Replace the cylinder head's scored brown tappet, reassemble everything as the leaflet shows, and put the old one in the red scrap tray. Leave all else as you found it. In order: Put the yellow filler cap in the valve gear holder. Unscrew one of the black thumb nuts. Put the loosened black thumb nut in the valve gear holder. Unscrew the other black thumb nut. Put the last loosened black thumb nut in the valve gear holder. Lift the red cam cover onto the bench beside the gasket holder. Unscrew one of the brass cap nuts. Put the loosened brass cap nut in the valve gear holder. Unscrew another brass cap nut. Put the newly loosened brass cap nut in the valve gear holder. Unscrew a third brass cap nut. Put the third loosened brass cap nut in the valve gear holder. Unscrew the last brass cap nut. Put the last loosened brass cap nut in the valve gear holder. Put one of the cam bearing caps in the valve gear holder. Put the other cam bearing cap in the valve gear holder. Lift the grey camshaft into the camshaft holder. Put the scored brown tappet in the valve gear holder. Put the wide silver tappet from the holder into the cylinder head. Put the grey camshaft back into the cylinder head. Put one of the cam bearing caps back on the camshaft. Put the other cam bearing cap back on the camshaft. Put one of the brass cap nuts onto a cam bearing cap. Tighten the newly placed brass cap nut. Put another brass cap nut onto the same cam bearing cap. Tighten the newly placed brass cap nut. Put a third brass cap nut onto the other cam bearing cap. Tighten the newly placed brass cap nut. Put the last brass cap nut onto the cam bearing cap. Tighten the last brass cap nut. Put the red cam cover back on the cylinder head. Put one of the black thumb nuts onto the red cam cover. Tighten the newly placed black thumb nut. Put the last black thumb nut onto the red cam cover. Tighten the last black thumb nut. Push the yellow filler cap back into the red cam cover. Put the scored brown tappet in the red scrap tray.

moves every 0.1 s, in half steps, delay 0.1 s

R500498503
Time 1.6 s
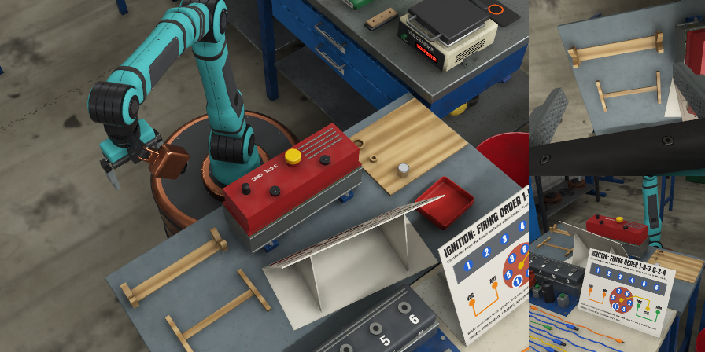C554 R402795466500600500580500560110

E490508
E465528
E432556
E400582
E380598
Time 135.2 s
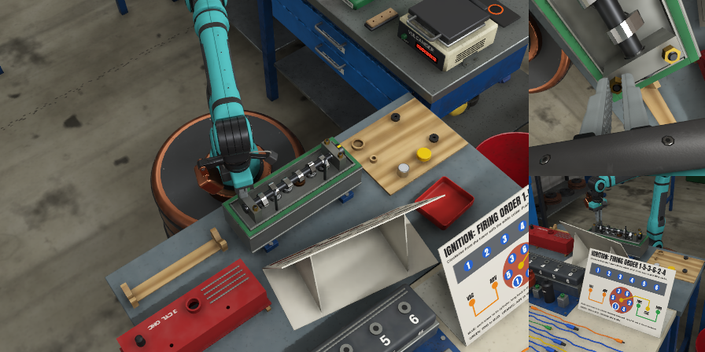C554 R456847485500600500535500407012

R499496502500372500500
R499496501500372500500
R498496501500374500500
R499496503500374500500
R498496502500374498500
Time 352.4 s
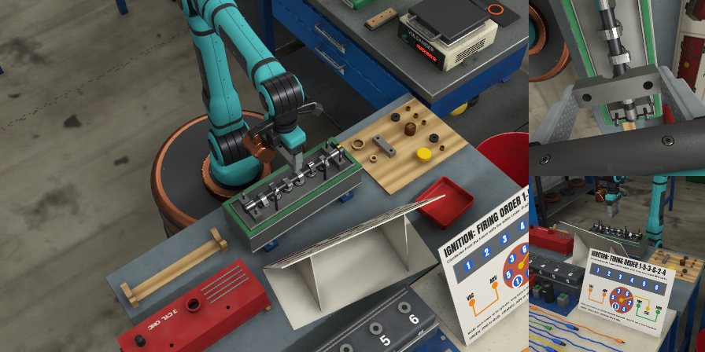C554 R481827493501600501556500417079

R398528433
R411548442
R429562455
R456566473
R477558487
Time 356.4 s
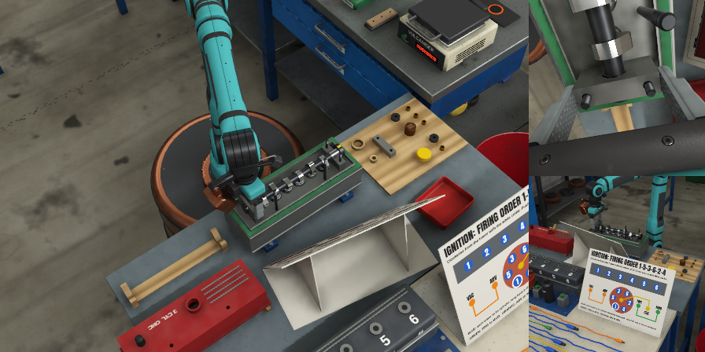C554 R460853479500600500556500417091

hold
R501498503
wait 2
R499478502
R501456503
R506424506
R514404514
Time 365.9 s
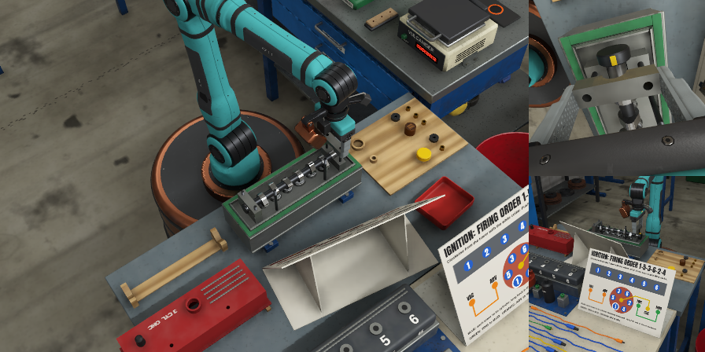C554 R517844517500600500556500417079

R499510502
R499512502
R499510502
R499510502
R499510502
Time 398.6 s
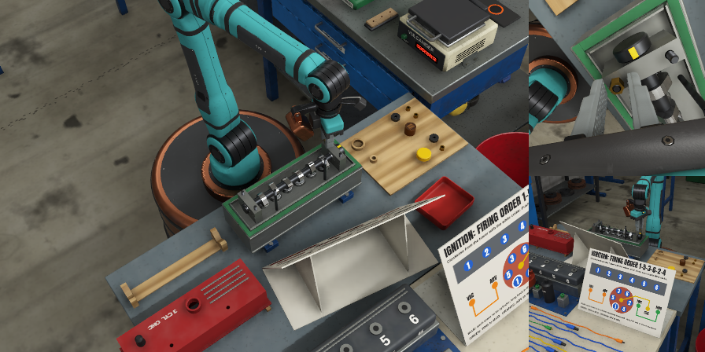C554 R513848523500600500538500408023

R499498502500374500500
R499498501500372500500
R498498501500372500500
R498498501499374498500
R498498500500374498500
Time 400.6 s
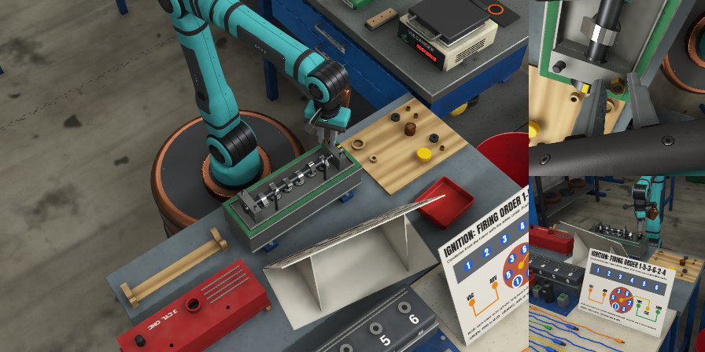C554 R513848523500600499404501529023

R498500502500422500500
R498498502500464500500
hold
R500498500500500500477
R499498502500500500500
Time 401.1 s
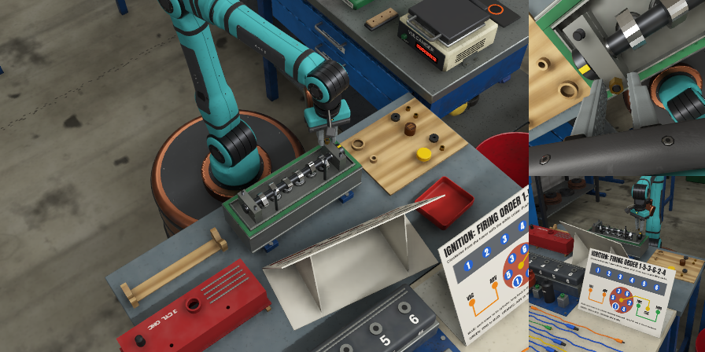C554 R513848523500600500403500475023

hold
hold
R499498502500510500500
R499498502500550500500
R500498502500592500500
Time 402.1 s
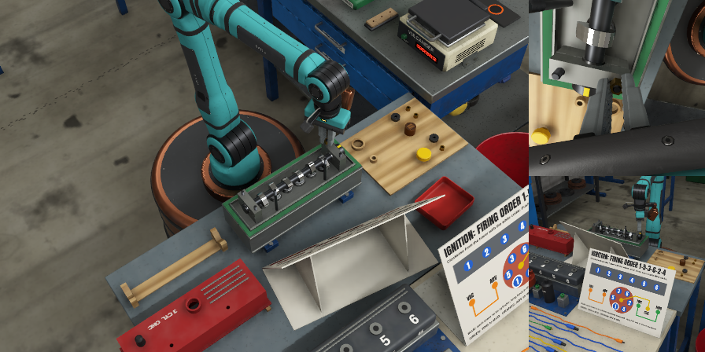C554 R513848523500600500424500565012

R500498503500628500500
R501498503498628499500
R499498502498626499500
R500498500498626500500
R500498500500626498500
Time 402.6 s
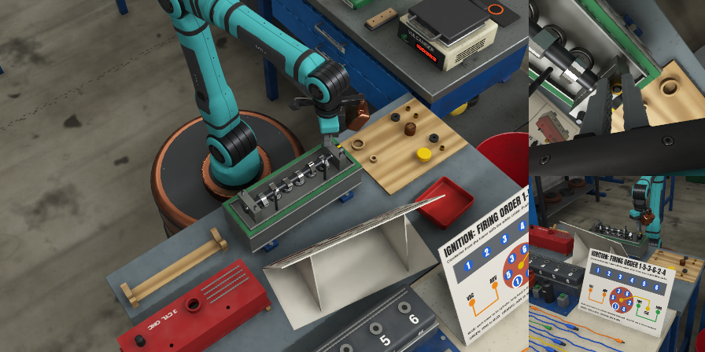C554 R513848523500600500514500599012

R500498500500626498500
R500498500499626498500
R500498500500628500500
R500498500500628500500
R500498500500628500500
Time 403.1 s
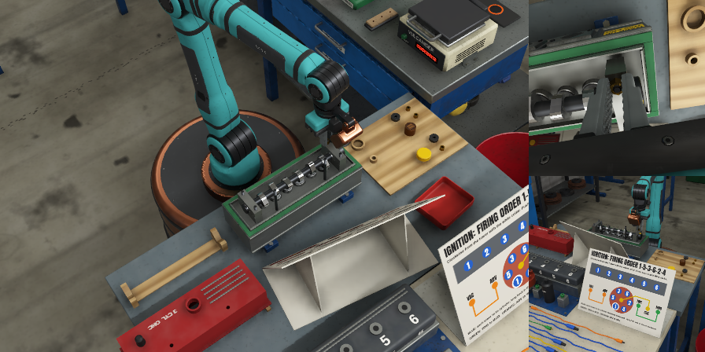C554 R513848523500600500587500550012

R500498500498626499500
R500498500498626500500
R500498500500626500500
R498498501500626500500
R497498499500626500500
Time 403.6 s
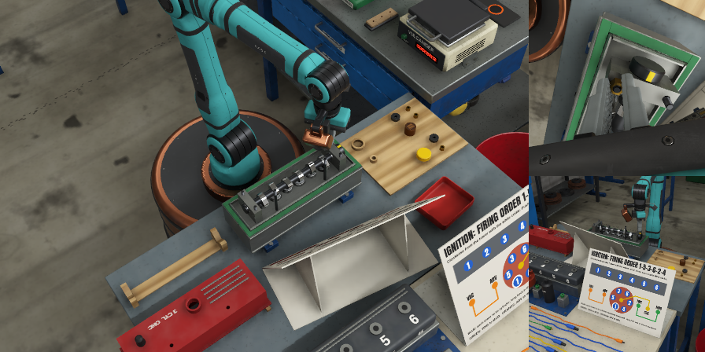C554 R513848523500600500588500453012

R497498500500628500500
R497498500500628500500
R497498501500628500500
R498498501501616502500
R498498500502578502500
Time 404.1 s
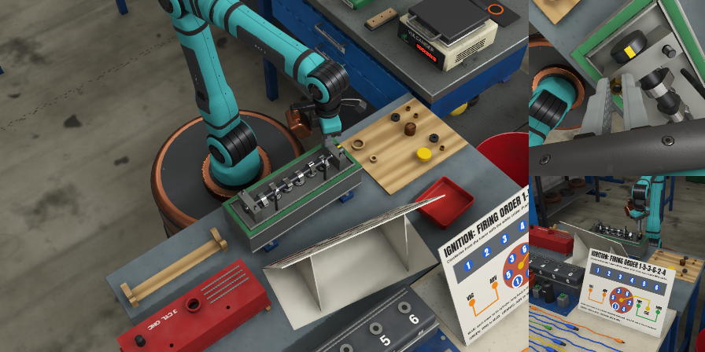C554 R513848523501600500508500400012

hold
R498498500500510500500
hold
hold
R498498501500498500514
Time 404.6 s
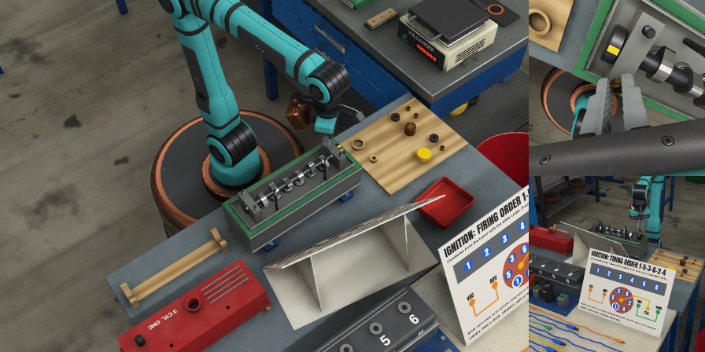C554 R513848523500600500473500404012

R498498501500498500511
hold
hold
R499498502500490500500
R499498502500452500500
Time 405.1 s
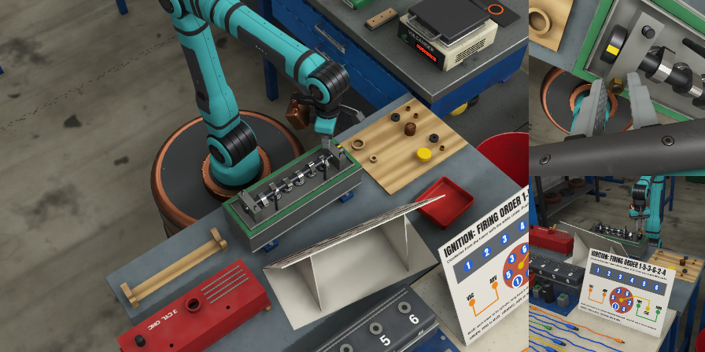C554 R513848523500600500474500404023

R499498502500410500500
R498498502500382498500
R498498502498374498500
R498498502498374500500
R499498502498374499500
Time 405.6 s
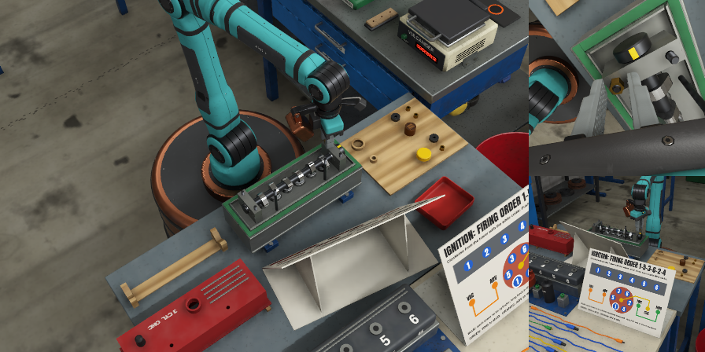C554 R513848523500600500538500408023

R499498502500374500500
R499498501500372500500
R498498501500372500500
R498498501500372500500
R498498500500374500500
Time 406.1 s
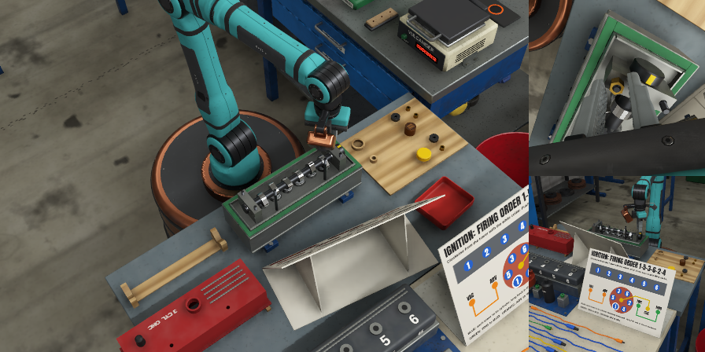C554 R513848523500600500599500483023

R498498502500374500500
R500498502500374498500
R499498502501374498500
R499498502498374499500
R499498501499372499500
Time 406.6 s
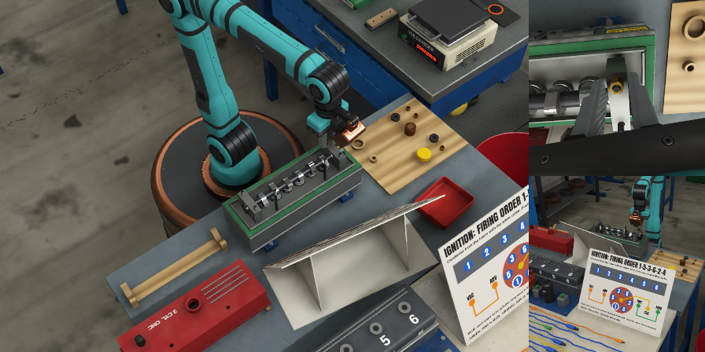C554 R513848523500600500559500580023

R498498501500372500500
R498498501500374500500
R498498500500374500500
R498498502500374500500
R499498502500372500500
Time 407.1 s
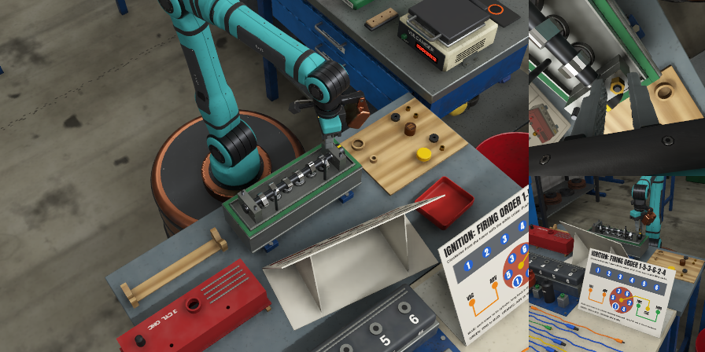C554 R513848523500600500473500596023

R499498502500372500500
R499498502500374500500
R498498501500374500500
R498498501501374502500
R498498501501384502500
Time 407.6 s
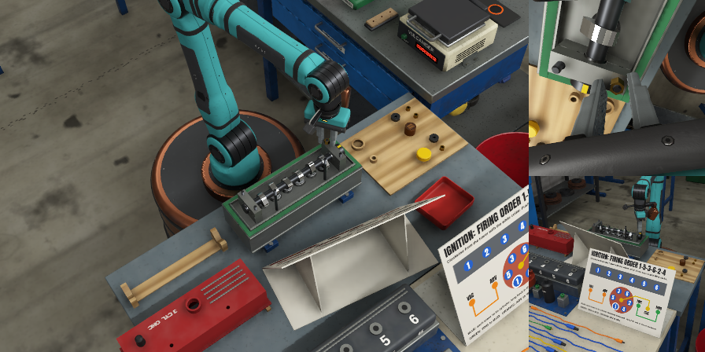C554 R513848523501600500402501519023

R498498502500422500500
R500498502500464500500
hold
R500498500500500500477
hold
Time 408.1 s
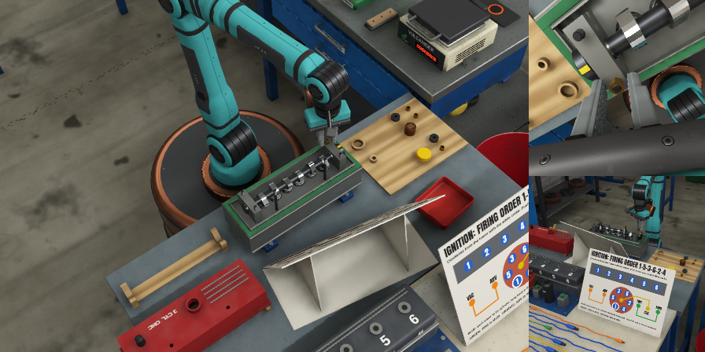C554 R513848523500600500403500475023

hold
hold
R499498502500510500500
R499498502500550500500
R500498502500592500500
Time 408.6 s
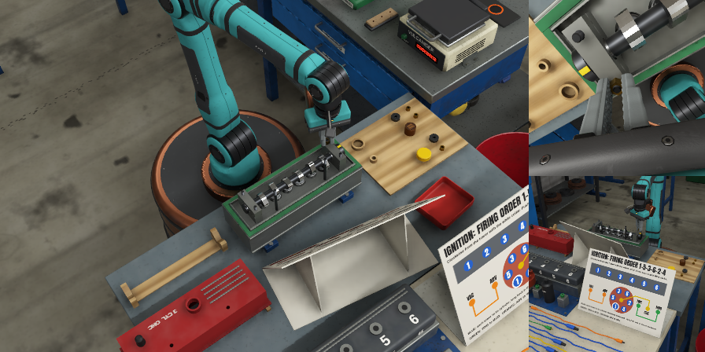C554 R513848523500600500401500485012

R500498502500620500500
R498498502500626500500
R498498502500628500500
R499498503500628500500
R500498503500630500500
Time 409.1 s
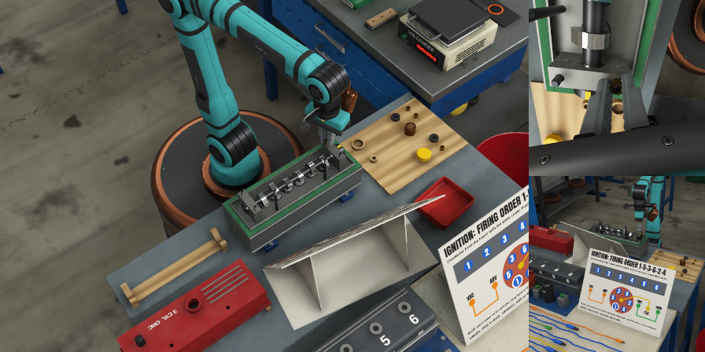C554 R513848523500600500425500566012

R499498501500630500500
R499498502500630500500
R499498502500628500500
R500498500500628500500
R500498500500628500500
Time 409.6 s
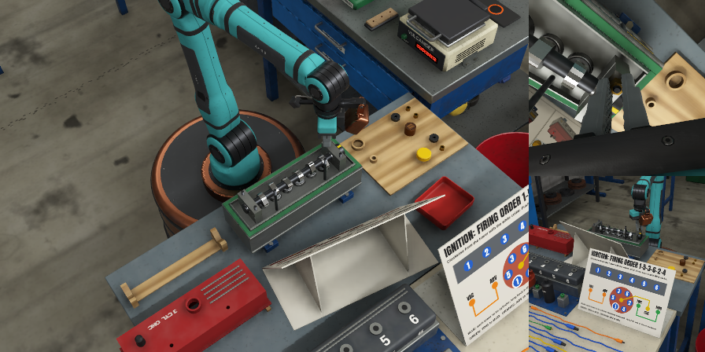C554 R513848523500600500518500598012

R500498500498630501500
R500498500498630501500
R500498500498628501500
R500498500500628500500
R500498500500628500500
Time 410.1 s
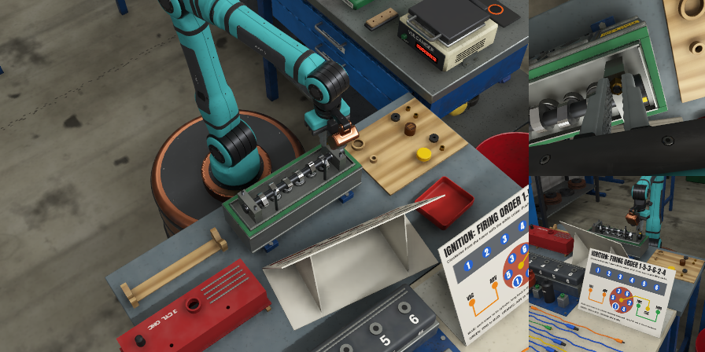C554 R513848523500600500593500536012

R500498500500630500500
R500498500498630500500
R498498500498630500500
R498498501498628501500
R498498501500626500500
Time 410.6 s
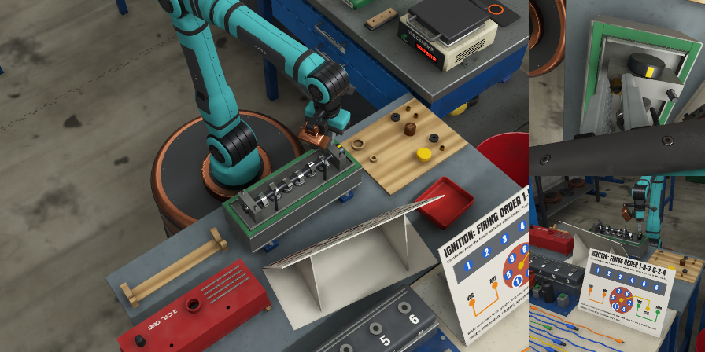C554 R513848523500600500573500431012

R497498500500616500500
R497498500500602500500
R497498501500582500500
R498498499500566500500
R498498500500540500500
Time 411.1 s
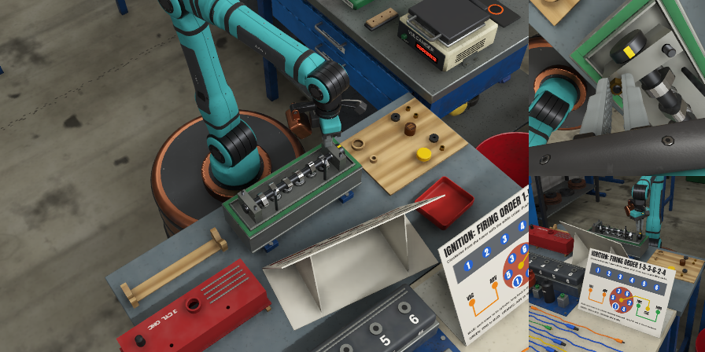C554 R513849523500600500510500401012

hold
hold
R498498500500502500500
hold
R498498500500502500514
R498498500500502500512
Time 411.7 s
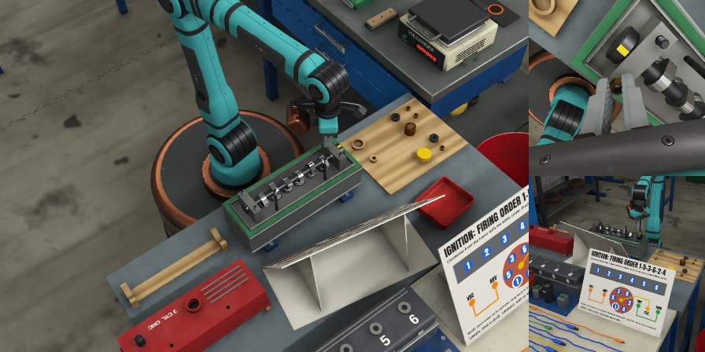C554 R513849523500600500498500400012

hold
hold
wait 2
R498482502500496500500
R500466502500492500500
R504460504500480500500
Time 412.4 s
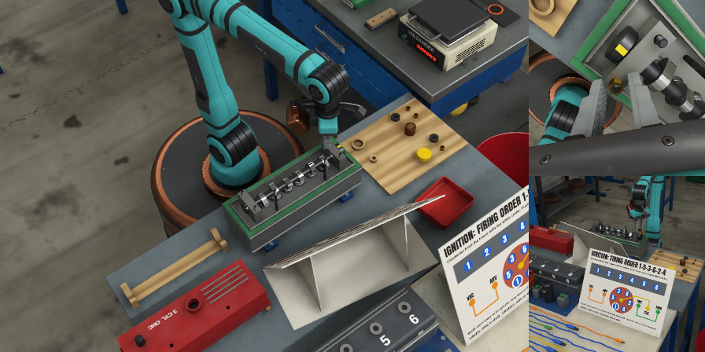C554 R513848523500600500498500400024

R510464504500468500500
R518472504500460500500
R528476506500456500500
R537482510500456500500
R544486512500454500500
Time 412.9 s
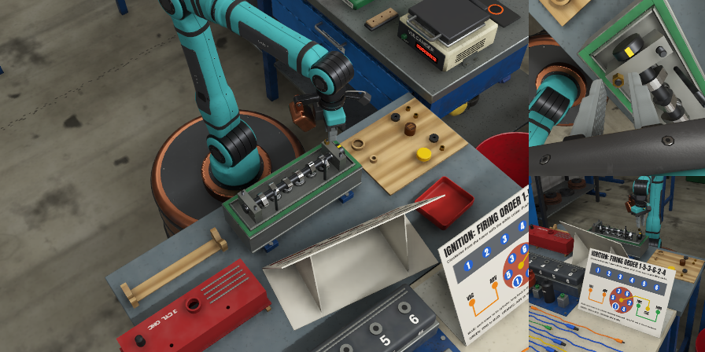C554 R516841524500600500522500402024

R553494512500454500500
R560498512500454500500
R567502513501456498500
R571506517501456498500
R576512516499456497500
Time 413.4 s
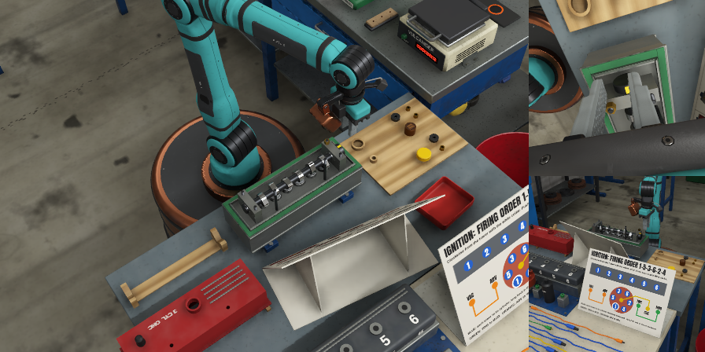C554 R529839526499600500555500416024

R579516518498456499500
R583520517500456500500
R585522518500456500500
R587524518502456499500
R586528519500456497500
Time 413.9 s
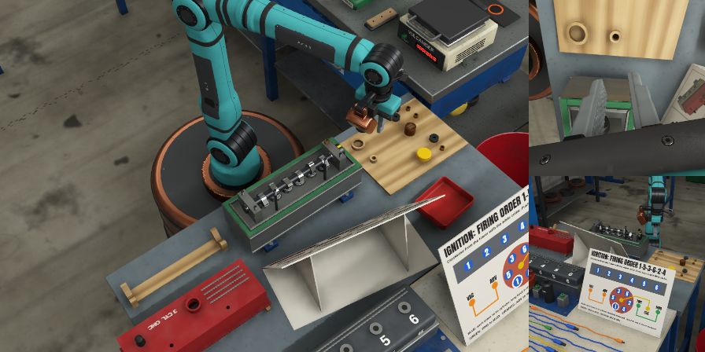C554 R548843530499600500580501441024

R587530518501456497500
R586532517499456498500
R587534518500456500500
R583538518500454500500
R580538517502454499500
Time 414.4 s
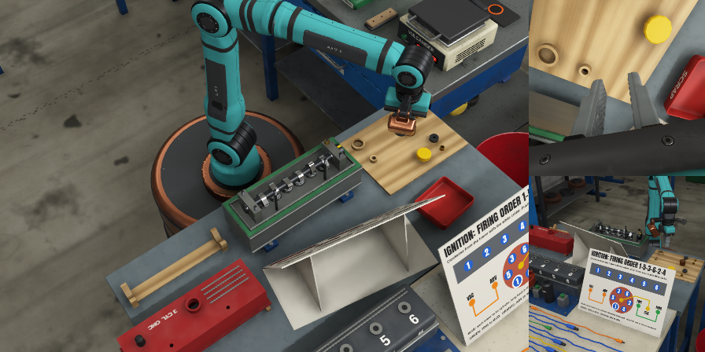C554 R568851534499600500596500472024

R575540515502456498500
R572540513500456498500
R567540514500456498500
R560540512500456498500
R553542510500456498500
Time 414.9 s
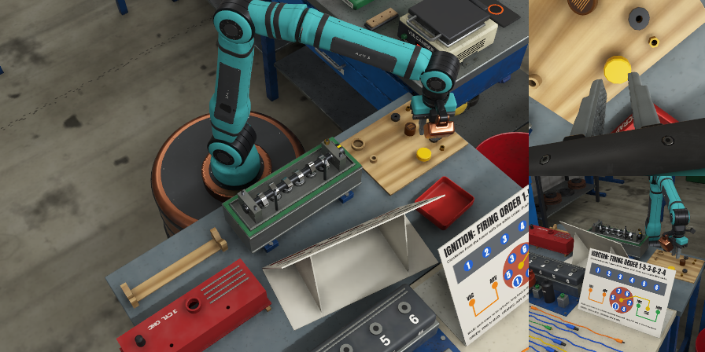C554 R587862537499600500599501512024

R547542511500456498500
R539542509500456498500
R529538507500456500500
R520536503500458500500
R512532503500466500500
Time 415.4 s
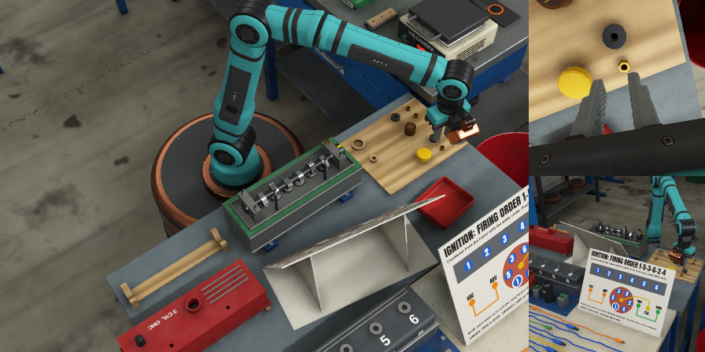C554 R597872539500600500589501545024

R504524502501476498500
R499514502
hold
hold
R497496500500500500500
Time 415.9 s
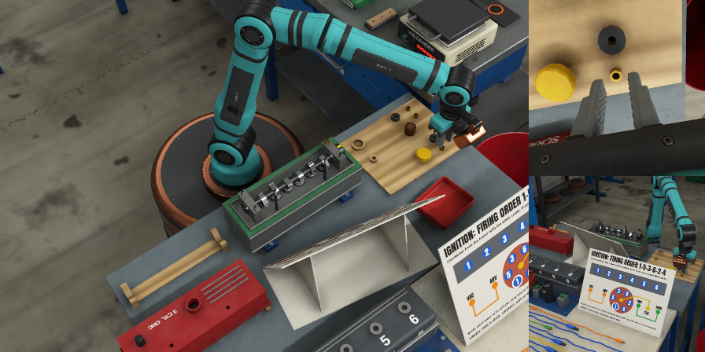C554 R599876539500600500582500557024

hold
R497498500
R497508500500498500500
R497520500
R497528500
R498530499
R497524500
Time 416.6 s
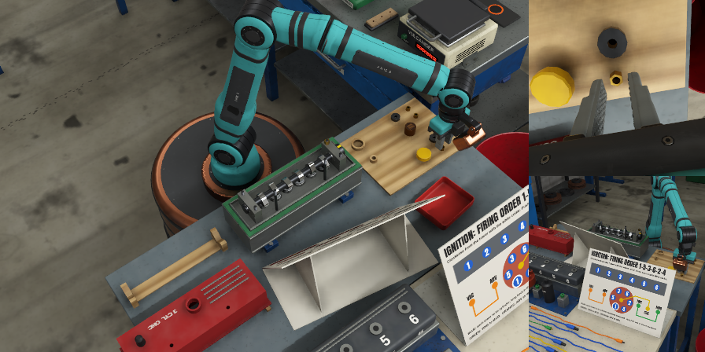C554 R598879539500600500581500558024

R497514500
R497504500
hold
R497498500500500500476
hold
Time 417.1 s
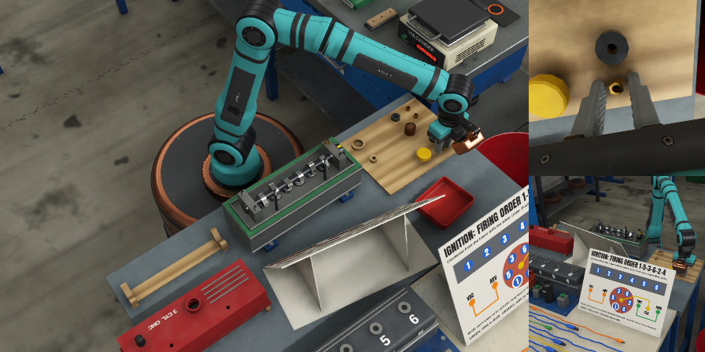C554 R598883539500600500581500558023

hold
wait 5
R496496499
hold
hold
hold
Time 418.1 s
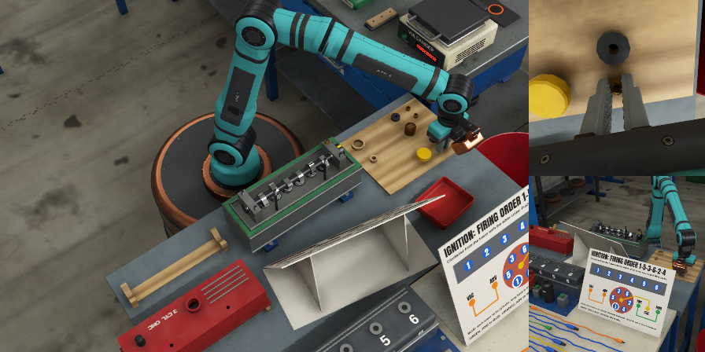C554 R598883539500600500581500558012

R498486499498494499500
R497474500498486499500
R493460500500474500500
R487452497500464500500
R478448492500458500500
R470446491500456500500
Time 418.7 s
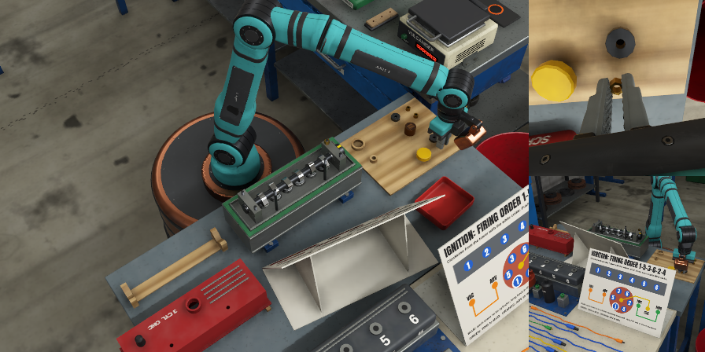C554 R597878539500600500572500569012

R464444487500454500500
R459444487500454500500
R453446484500454500500
R446446482500456500500
R440446480500454500500
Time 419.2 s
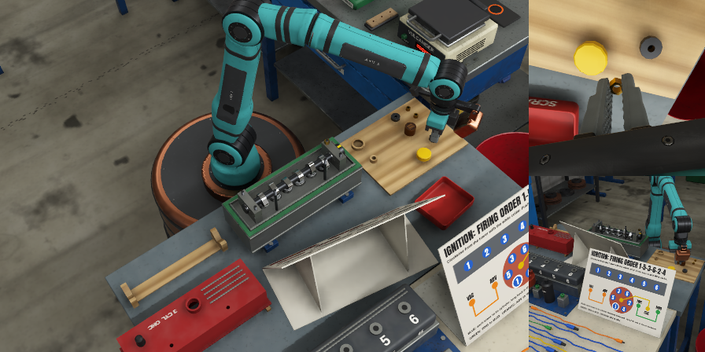C554 R589864536500600500540500592012

R437448477500454500500
R434448477500454500500
R431450477500456502500
R427450475500456502500
R426452474500454500500
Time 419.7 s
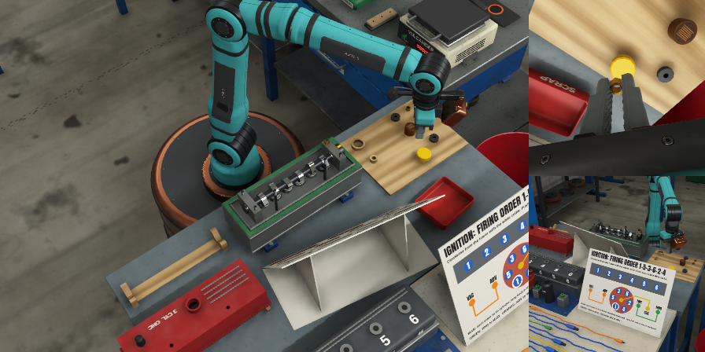C554 R574853530500600500505500600012

R424454473500454500500
R422458473500454500500
R421460473500456500500
R422462473500456502500
R422464473499454502500
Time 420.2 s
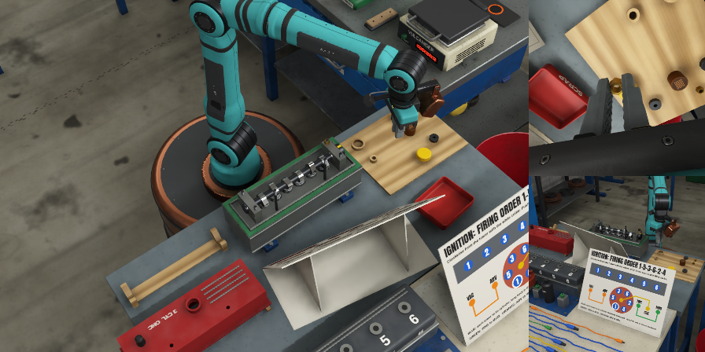C554 R559845525501600500472500596012

R424468474499454502500
R426472475500454500500
R428476477500456500500
R431480477500456500500
R434482478499454502500
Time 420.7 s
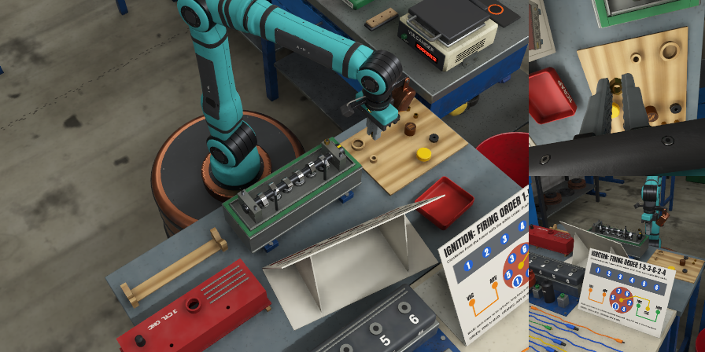C554 R542838519500600500440500580012

R439486479499454502500
R442490481499454501500
R449498483500456500500
R455502486500456500500
R461506487500454500500
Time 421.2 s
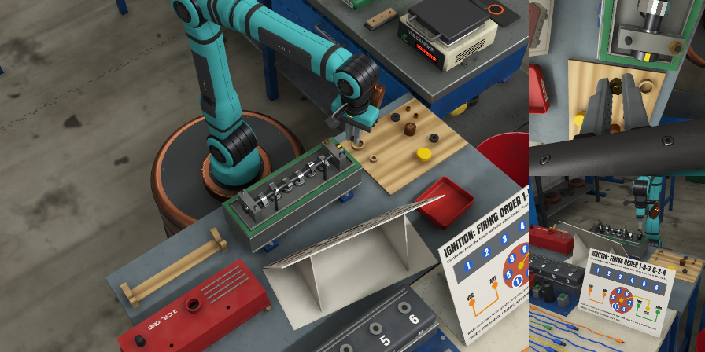C554 R528836514500600500413500550012

R468510490498454501500
R474518492498456501500
R482522496498458501500
R489526499500466500500
R494526499500478500500
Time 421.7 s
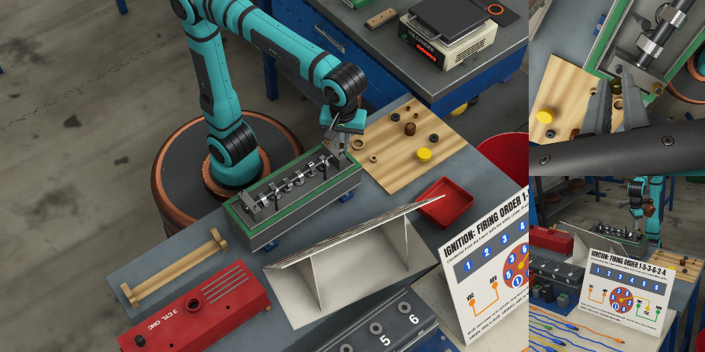C554 R522839511500600500402500520012

R498518500
R498508500500496500500
R498500502
hold
hold
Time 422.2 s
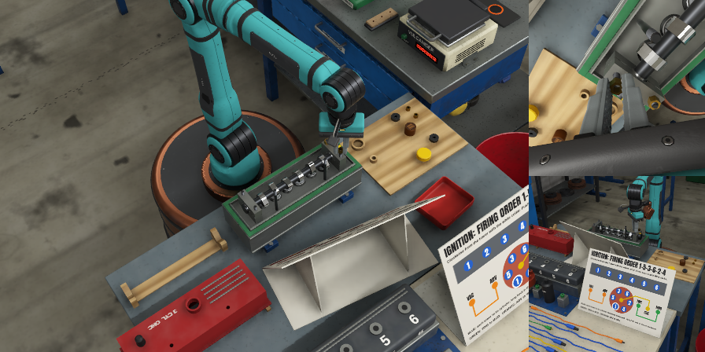C554 R521843511500600500400500510012

hold
hold
R500498502
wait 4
R498502502
R498506502
R498510502
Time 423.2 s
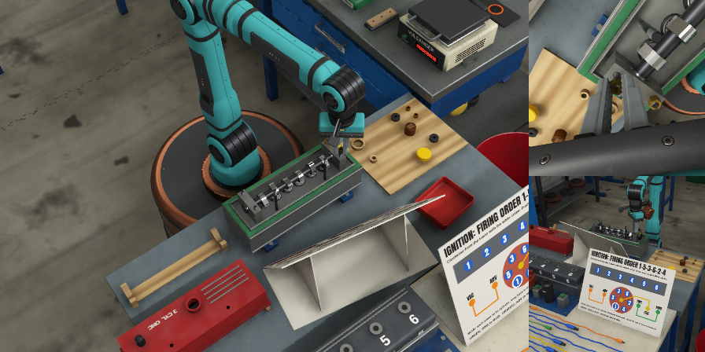C554 R521843511500600500400500510012

R498510502
R498510502
R500510502
R500510502
R498508502
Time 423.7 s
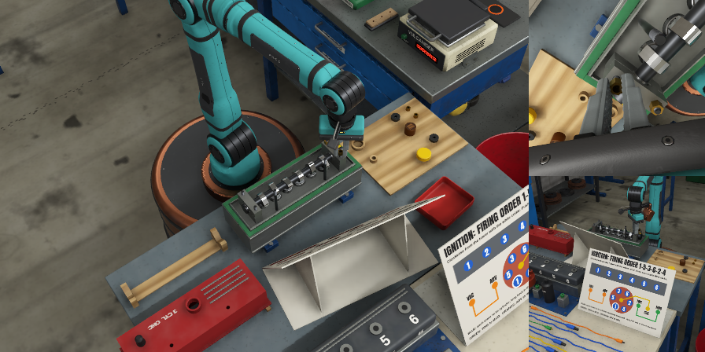C554 R521846511500600500400500510012

R498504502
hold
hold
R498500502500546500500
R498500502500590500500
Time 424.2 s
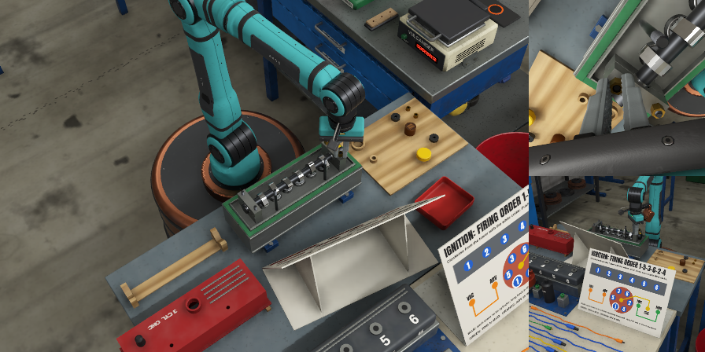C554 R521847511500600500401500517012

R498500502500622500500
R499500503500628500500
R498500501500630500500
R499500501500630500500
R499500502500628500500
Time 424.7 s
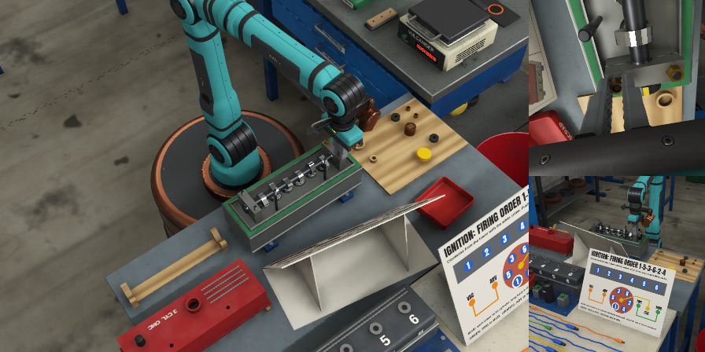C554 R521847511500600500451500587012

R499500502500628500500
R500500502500628498500
R498500502500630498500
R498500502500628500500
R499500503500628500500
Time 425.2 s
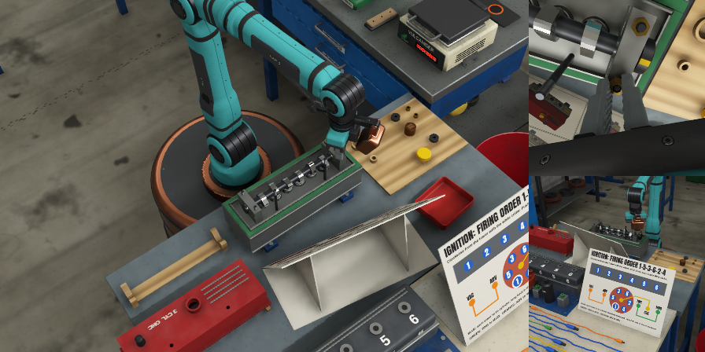C554 R521847511500600500557500582012

R498500501500628500500
R499500501500630500500
R499500502500630500500
R499500502500630500500
R500500502500628500500
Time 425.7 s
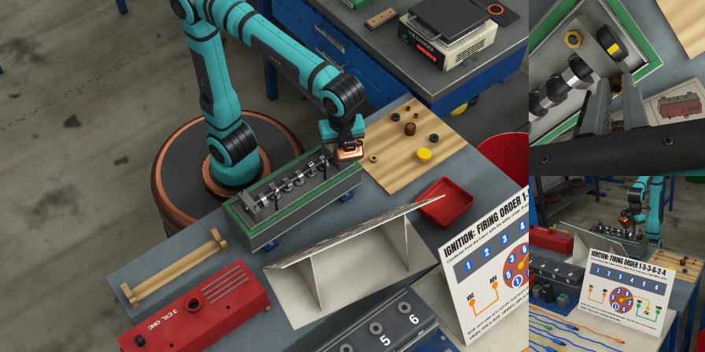C554 R521847511500600500600500504012

R498500502500628500500
R499500502500628500500
R499500503500628500500
R498500501500628500500
R499500502500628500500
